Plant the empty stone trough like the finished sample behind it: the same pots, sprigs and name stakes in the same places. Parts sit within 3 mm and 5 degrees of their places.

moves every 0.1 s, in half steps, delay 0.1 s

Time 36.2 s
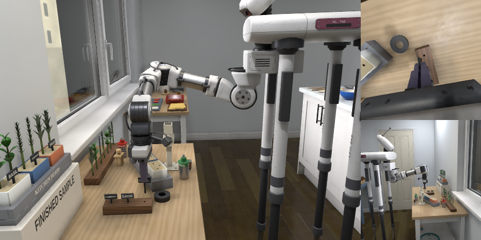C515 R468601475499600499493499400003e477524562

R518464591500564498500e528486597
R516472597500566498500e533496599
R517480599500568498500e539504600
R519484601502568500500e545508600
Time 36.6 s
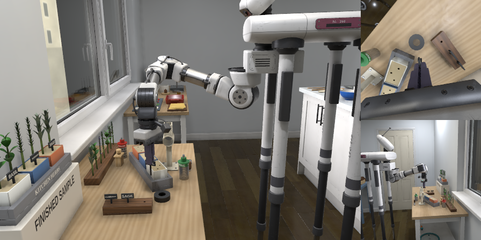C515 R472594494500600499449499414003e483519580

R519488599502566500500
R516490593502562500500
R516496577500552498500
R513502557500540498500
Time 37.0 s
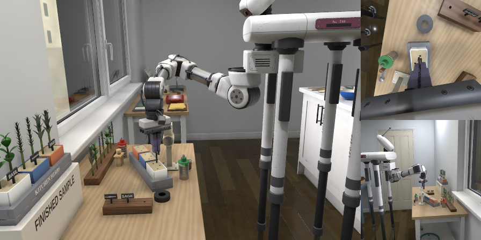C515 R475592514499600500416499446003e494519600

R508508534500522500500
R503510514502510500500
R500508504
R498504500500500500500
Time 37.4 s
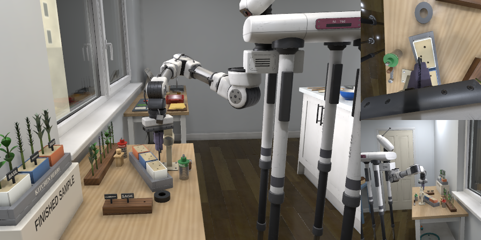C515 R477593521500600500408500460003e500518607

hold
hold
R502512498
R502524498
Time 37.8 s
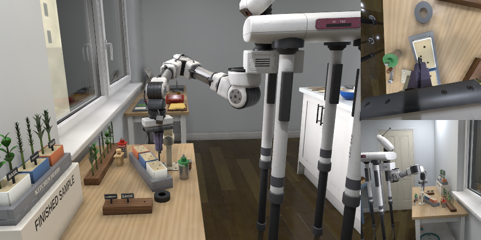C515 R477594521500600500408500460003e500518607

R500528498e494506496
R500524500
R500524500
R500528500
